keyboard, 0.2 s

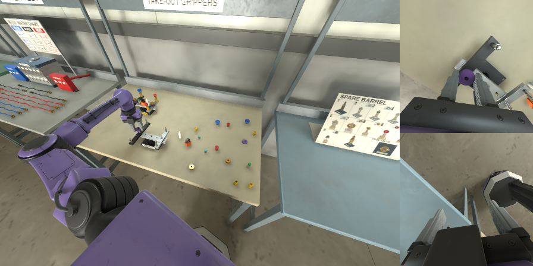R 525 448 -72, 0 100 0, -75 0 -66, 94. L -364 568 542, 0 100 0, 98 0 20, 32. Base. Head 34 48. Camera 670, 0 75 66, 100 0 0

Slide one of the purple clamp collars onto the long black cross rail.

L> f3 x32
